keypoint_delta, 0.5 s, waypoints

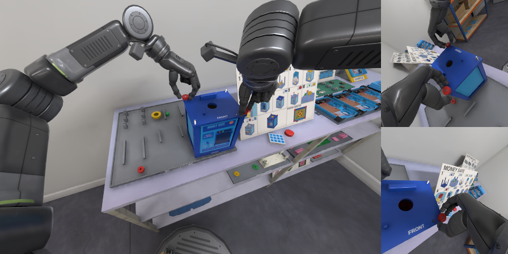R 155 249 305, 2 100 1, 56 -2 83, 24, tips 15 27 124, 24 67 125, 5 66 125, -10 41 57, -22 40 52. L -27 252 391, 2 100 1, -100 2 2, 24, tips 15 -28 124, 23 -67 126, 6 -66 124, -9 -42 56, -22 -41 52. Base. Head 12 38. Camera 471, -2 73 68, 100 3 0

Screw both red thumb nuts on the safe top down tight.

R500501500527499487472500511t500498500i500501500m501501500r499500508l501499507 L500500500499500477498500522t500501500i500501500m500500500r499502506l501502506 B500500499 E498500
